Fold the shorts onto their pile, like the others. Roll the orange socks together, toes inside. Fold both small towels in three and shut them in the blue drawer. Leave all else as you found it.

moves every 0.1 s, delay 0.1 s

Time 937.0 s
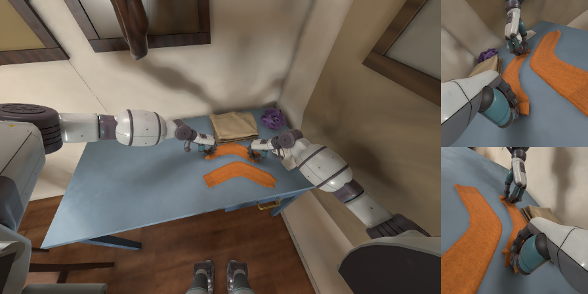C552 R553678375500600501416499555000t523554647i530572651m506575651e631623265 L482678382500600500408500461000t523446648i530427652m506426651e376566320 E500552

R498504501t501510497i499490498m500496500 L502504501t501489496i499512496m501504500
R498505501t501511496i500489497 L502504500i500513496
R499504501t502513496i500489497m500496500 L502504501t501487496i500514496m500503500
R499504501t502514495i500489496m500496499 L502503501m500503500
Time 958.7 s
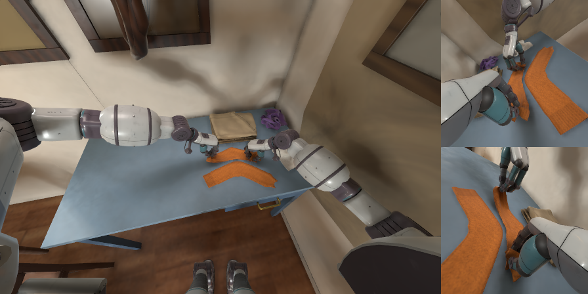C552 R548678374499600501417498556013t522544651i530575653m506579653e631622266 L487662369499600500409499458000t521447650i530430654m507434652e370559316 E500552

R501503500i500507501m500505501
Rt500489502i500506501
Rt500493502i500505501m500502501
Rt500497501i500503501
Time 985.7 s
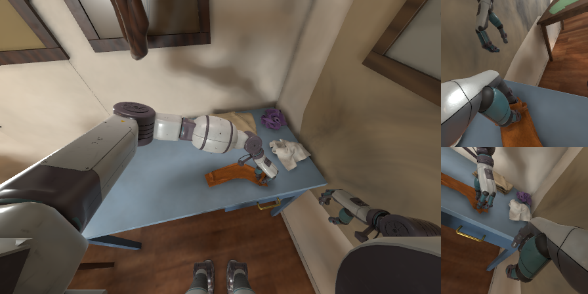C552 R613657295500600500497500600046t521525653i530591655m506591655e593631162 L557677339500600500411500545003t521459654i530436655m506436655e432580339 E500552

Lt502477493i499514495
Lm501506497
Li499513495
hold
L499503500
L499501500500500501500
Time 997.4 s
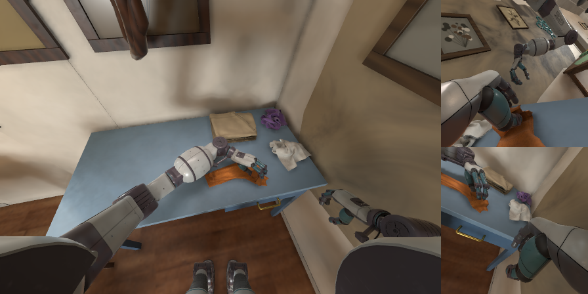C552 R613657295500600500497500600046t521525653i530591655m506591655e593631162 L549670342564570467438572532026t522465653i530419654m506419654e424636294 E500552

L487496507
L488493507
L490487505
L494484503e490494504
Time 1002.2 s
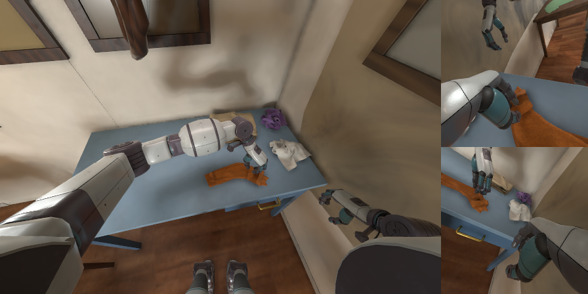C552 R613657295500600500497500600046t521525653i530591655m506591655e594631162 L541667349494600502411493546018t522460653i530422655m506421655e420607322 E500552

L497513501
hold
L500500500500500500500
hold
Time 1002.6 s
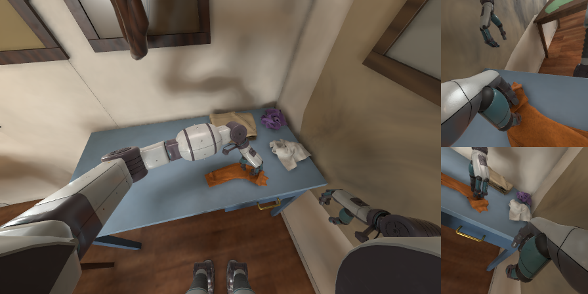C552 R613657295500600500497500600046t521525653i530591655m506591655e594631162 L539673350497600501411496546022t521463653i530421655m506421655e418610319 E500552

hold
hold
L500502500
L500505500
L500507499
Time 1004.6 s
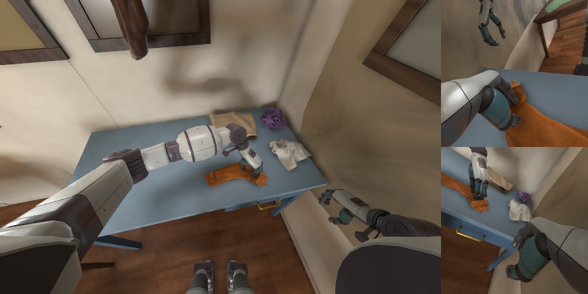C552 R613657295500600500497500600046t521525653i530591655m506591655e594631162 L539676350497600501411497546027t521466654i530418655m506418654e419611318 E500552

L503501498t500504500i500493500m500494501
L503501498
L504501498t501506500i500492500m500492500
L504501499t501502500i500496501m500496501
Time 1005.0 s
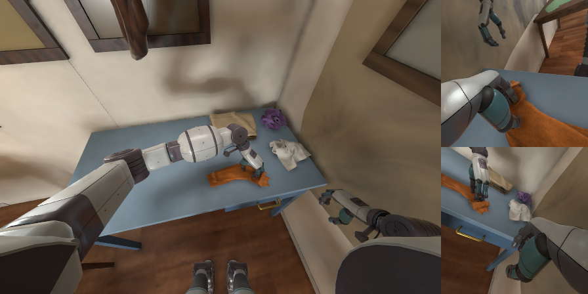C552 R613657295500600500497500600046t521525653i530591655m506591655e594631162 L540676350497600501411497546037t521469653i530412654m506412654e419612318 E500552

L504501499t500505500i500494501m499493501
L503501498t500503500
L503501498t500506500i500493500m499492500
L503502498t500503500i500496500m500496500
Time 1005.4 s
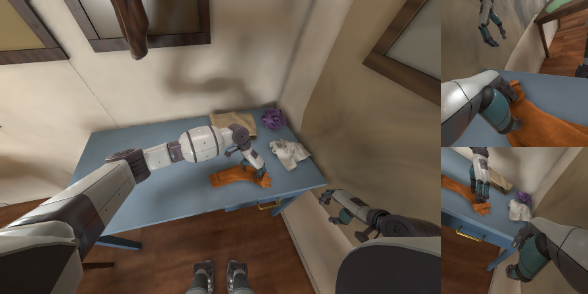C552 R613657295500600500497500600046t521525653i530591655m506591655e594631162 L541676349497600501411497546047t521474653i530407655m506407655e420612319 E500552

L503502499t500505500i500494500m500494500
L503501499t500503500i500496500m500497500
L503501499t500506500i500493500m500494500
L503501498t500503500i500496500m500496500
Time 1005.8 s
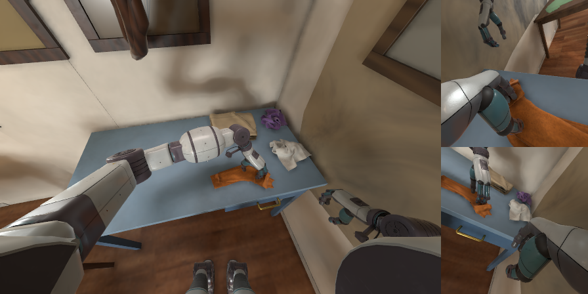C552 R613657295500600500497500600046t521525653i530591655m506591655e594631162 L543676348497600501411497546057t521479653i530402655m505401654e421612319 E500552

L503501498t500506500i500493499m500494500
L503501498t500503500i500496499
L503502499t500506500i500493499m501493500
L503502499t500503500i500496500m501496500
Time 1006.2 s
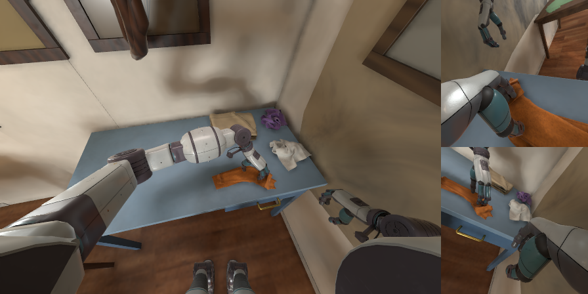C552 R613657295500600500497500600046t521525653i530591655m506591655e594631162 L544676348497600501411497546068t521484653i530396654m505396654e422612319 E500552

L503501499t500506500i501493500m501494500
L503501498t501503500i500496500m500496500
L503501498t501506500i500493500m500493500
L504501498t500503500i500496501m500496501
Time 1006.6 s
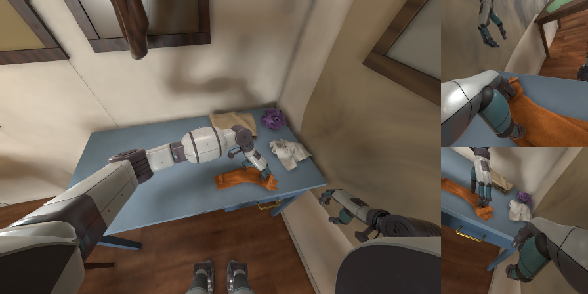C552 R613657295500600500497500600046t521525653i530591655m506591655e594631162 L545676347497600501411497546078t521489653i530391654m506391654e423612319 E500552

L504501498t500506500i500494501m500493501
Lt500503499i500497500
L503502498t500506500i500494500m499493500
L503501498t500505500i500495499m499494500
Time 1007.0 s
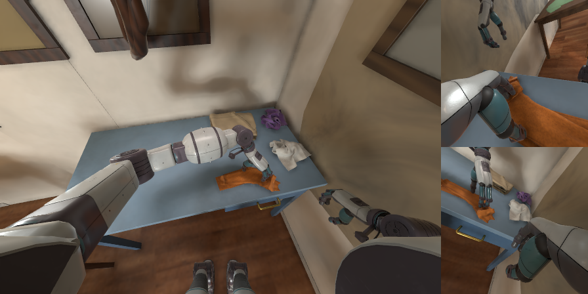C552 R613657295500600500497500600046t521525653i530591655m506591655e594631162 L546676347497600501411497546089t521494653i530385655m506386654e423613319 E500552

L504501498t500506500i500494499m499492499
L503501499t500503500i500497499m500495500
L504502499t500505500i500495500m500493500
L503501499m500496500
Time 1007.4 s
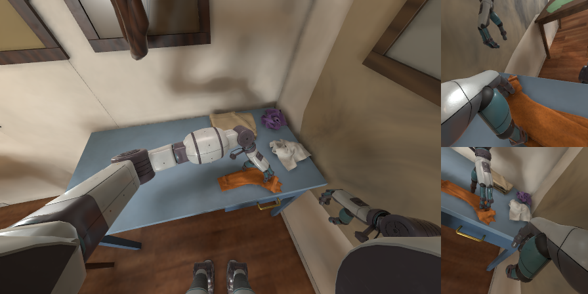C552 R613657295500600500497500600046t521525653i530591655m506591655e594631162 L547676346497600501411497546101t521500653i530380654m506379654e424613319 E500552

L503501498t500505500i500495500m500494500
L503501498m500496500
L503501498t500505500i500496500m500494501
L503501499
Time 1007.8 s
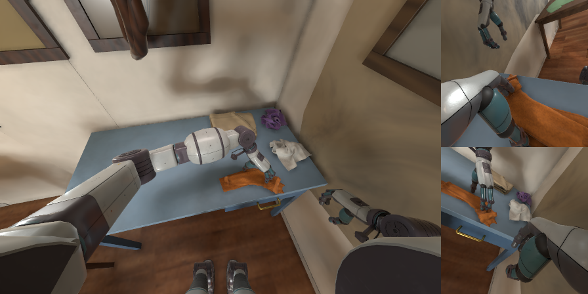C552 R613657295500600500497500600046t521525653i530591655m506591655e594631162 L548676345497600501411497546112t521506653i530374654m506374654e425613319 E500552

L503501499t500504499i500496499m500494500
L503502498t500503499
L503502498t500504499i500496499m500495500
L503501498
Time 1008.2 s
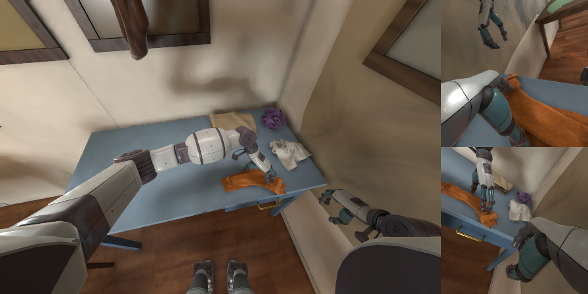C552 R613657295500600500497500600046t521525653i530591655m506591655e594631162 L549676345497600501411497546119t521511653i530372654m506369654e426613319 E500552

Li500496498
Li500499500m500499500
Li500502501m500501500
hold
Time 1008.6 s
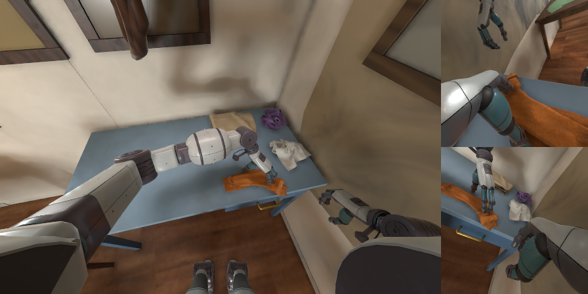C552 R613657295500600500497500600046t521525653i530591655m506591655e594631162 L550676344497600501411497546119t521514652i530368652m506366655e426613319 E500552

Lm500501500
Lm500502500
Lm500502500
Li500501500m500502500
L500500501t500496501i500502501m500504500
L500495501i500504501m500507500
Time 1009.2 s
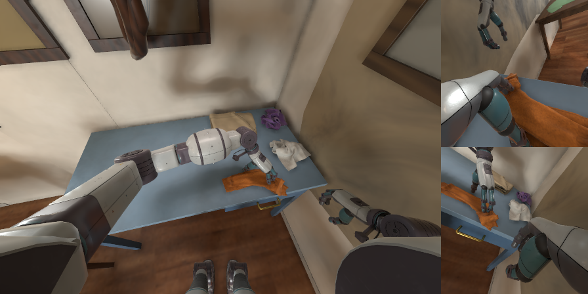C552 R613657295500600500497500600046t521525653i530591655m506591655e594631162 L550676344497600501411497546119t521513652i530370653m506368654e426613319 E500552

L500488501t500493502i500505502m500503501
L500485500500498500500t500499501i500503501m500505501
L500487500500496500500m500502500
L499492499500493500500
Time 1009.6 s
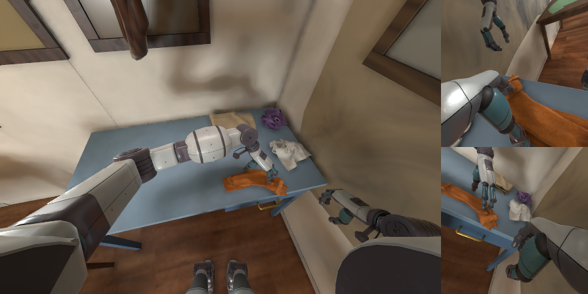C552 R613657295500600500497500600046t521525653i530591655m506591655e593631162 L550671344497600501410497544114t521509653i530375655m506373655e426612320 E500552

L498495500500490499500
L496497499500488499500
L495498499500488499500
L494498498500488499500
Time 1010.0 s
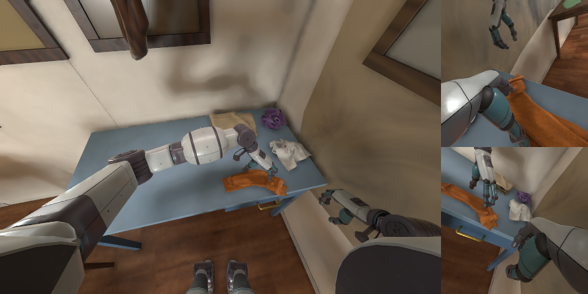C552 R613657295500600500497500600046t521525653i530591655m506591655e594631162 L549669344498600501405497531114t521509653i530375655m506375654e422613318 E500552

L493499498500488499500
L492499498501488499500t500501500
L492499498501488499500
L490500498500488499500
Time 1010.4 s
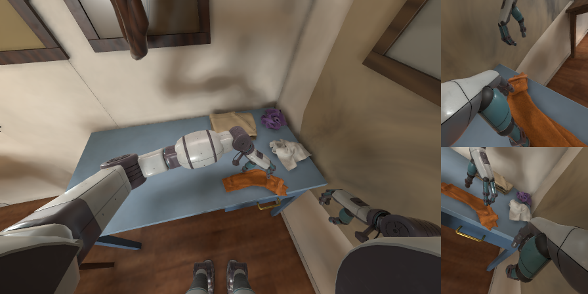C552 R613657295500600500497500600046t521525653i530591655m506591655e594631162 L547668344499600501401499517114t521509653i530375655m506375654e416615314 E500552

L490499497500488499500
L489499498500488499500
L489500497500488499500
L488501497500488499500
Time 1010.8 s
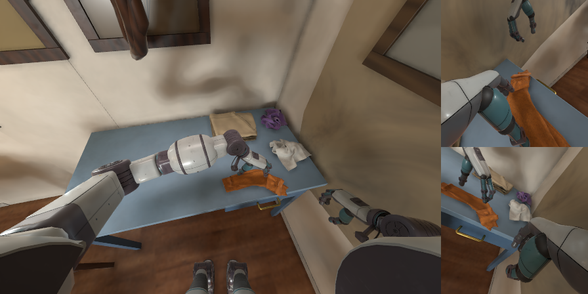C552 R613657295500600500497500600046t521525653i530591655m506591655e594631162 L542668343500600500400500498115t521510653i530375655m506375654e410617310 E500552

L488501496501488499500
L487504497501489499500
L486507497500490500500
L488511496500492500500
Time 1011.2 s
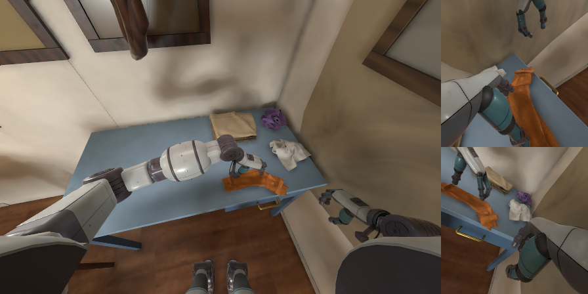C552 R613657295500600500497500600046t521525653i530591655m506591655e594631162 L537669342501600501402501482115t521510653i530375655m506375654e404620304 E500552

L490511497500494500500
L494508498
L498503500
hold
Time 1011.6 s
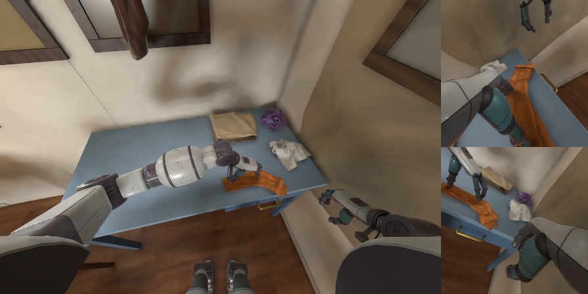C552 R613657295500600500497500600046t521525653i530591655m506591655e594631162 L534672341501600501403501475115t521510653i530375655m506375654e401623299 E500552

hold
hold
L500501500
L500504500500499500500
L500507500
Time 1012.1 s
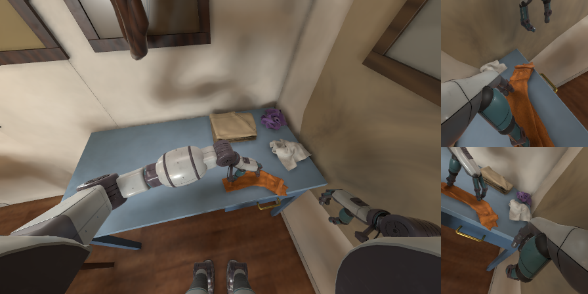C552 R613657295500600500497500600046t521525653i530591655m506591655e594631162 L534673341501600501403501475115t521510653i530375655m506375654e401623299 E500552

L500509499
L500507500
L500505500
hold
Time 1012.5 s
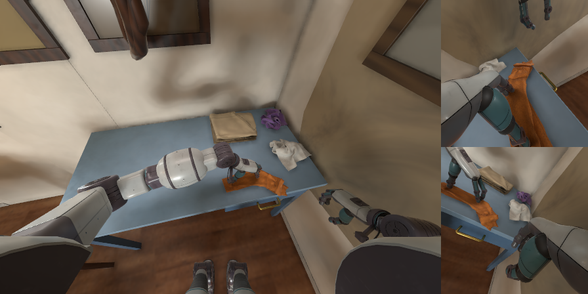C552 R613657295500600500497500600046t521525653i530591655m506591655e594631162 L534676340501600500403501474115t521510653i530375655m506375654e401624297 E500552

L500502500
L500502500
L500502500
L500502500
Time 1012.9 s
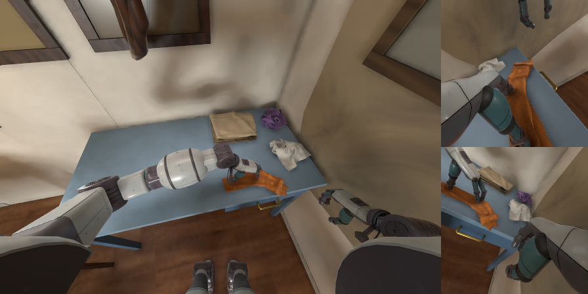C552 R613657295500600500497500600046t521525653i530591655m506591655e594631162 L534676341501600501403501474115t521510653i530375655m506375654e401624297 E500552

L500502500
hold
L500501500
Lm500499501
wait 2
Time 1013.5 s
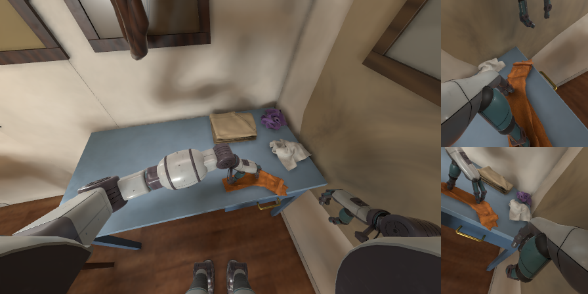C552 R613657295500600500497500600046t521525653i530591655m506591655e594631162 L534677341501600501403502474115t521510653i530375655m506374655e401624297 E500552

hold
L497501500500501500500t500499500
L494501499m500499500
L489502498500502501500
L485502497500502501500m500501499
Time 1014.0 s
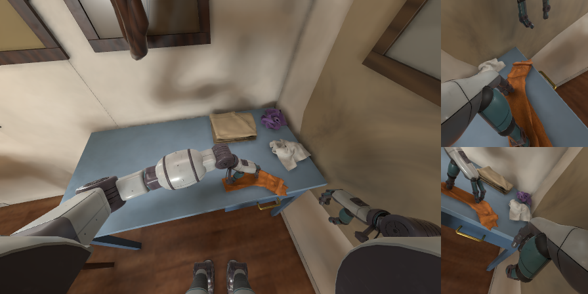C552 R613657295500600500497500600046t521525653i530591655m506591655e593631162 L532677340502600501403502475115t521509653i530374655m506373655e400624297 E500552

L481501497500502500500t500501500
L479502497499503500500
L478502498499503500500
L479501498499503500500
